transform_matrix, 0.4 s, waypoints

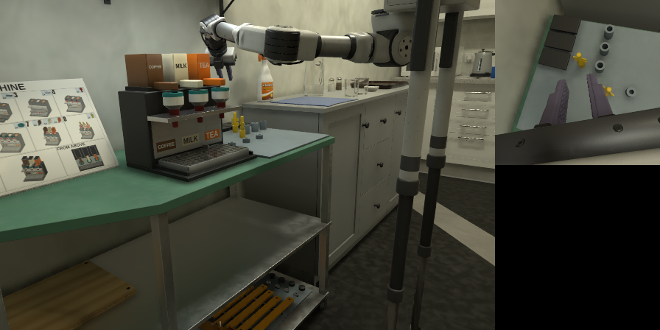R 836 89 1047, 27 -57 -77, -90 -44 1, 26. Base. Camera -147 1172 1103, 61 -74 -27, -78 -63 -3
matrix: 0.348 -0.896 0.274 0.836 -0.691 -0.443 -0.571 0.089 0.634 0.009 -0.774 1.047; gripper: 0.026
base: 0.000 0.000 0.000

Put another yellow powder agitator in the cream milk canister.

matrix: 0.012 -1.000 0.000 0.884 -0.826 -0.010 -0.563 -0.009 0.563 0.007 -0.826 0.933
